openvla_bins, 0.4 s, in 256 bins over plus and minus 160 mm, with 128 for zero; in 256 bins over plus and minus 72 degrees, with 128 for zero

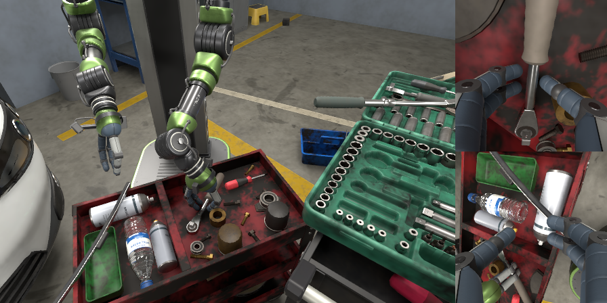R -307 42 727, 2 97 23, -63 -17 76, 37, tips 0 -28 145, 12 27 146, -12 27 146. L -72 165 826, 1 75 66, 94 22 -27, 20, tips 0 19 146, 12 -18 147, -12 -18 146. Camera 1205, -1 -75 -66

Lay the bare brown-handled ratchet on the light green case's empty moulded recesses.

128 128 128 128 128 128 76 128 128 128 128 128 128 128 128 128 128 127 126 128 128 128 15 128 125 128 128 133 128 128 132 128
